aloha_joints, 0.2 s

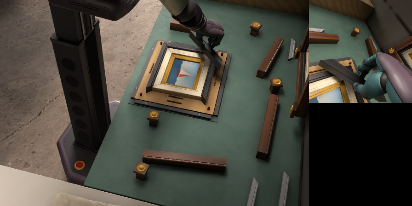R joints 52 61 43 130 -9 -11 -72, 394 52 112, 2 2 -100, 65 76 3, 15, tips 15 32 124, 24 61 125, 6 61 125, -10 42 56, -22 42 51. Torso joints 851. Base. Camera 629 -1014 1043, -25 61 -75, 93 38 0
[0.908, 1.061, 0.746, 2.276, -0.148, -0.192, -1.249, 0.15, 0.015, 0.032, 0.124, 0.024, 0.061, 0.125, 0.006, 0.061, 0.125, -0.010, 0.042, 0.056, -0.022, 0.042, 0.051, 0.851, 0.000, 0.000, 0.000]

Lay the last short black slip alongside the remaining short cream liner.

[1.230, 1.140, 0.843, 2.138, -0.392, 0.280, -1.465, 0.00, 0.017, 0.052, 0.117, 0.022, 0.051, 0.121, 0.006, 0.052, 0.121, -0.010, 0.042, 0.057, -0.021, 0.042, 0.051, 0.851, 0.000, 0.000, 0.000]
